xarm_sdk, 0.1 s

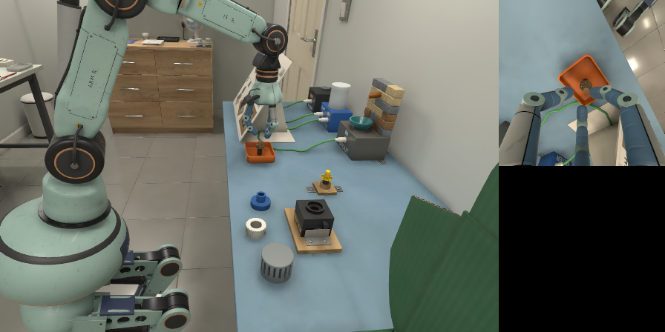R 466 10 87, 0 -1 -100, -16 99 -1, 29, tips 0 -23 146, 19 12 146, -19 12 146. Base. Camera 148 -725 431, 31 81 -50, 94 -33 4
arm.set_servo_cartesian([466.2, 9.6, 86.7, -179.7, 0.0, -170.5])
arm.set_gripper_position(173)
arm.move_thumb(0.0, -22.8, 146.4)
arm.move_index(19.1, 11.5, 145.9)
arm.move_middle(-19.0, 11.5, 146.0)
base.move(0.0, 0.0, 0.0)

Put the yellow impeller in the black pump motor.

arm.set_servo_cartesian([481.8, -24.4, 104.7, -179.7, -0.1, -170.5])
arm.set_gripper_position(178)
arm.move_thumb(0.0, -22.5, 146.8)
arm.move_index(19.8, 12.1, 145.6)
arm.move_middle(-20.0, 12.0, 145.8)
base.move(-0.1, 0.0, 0.0)
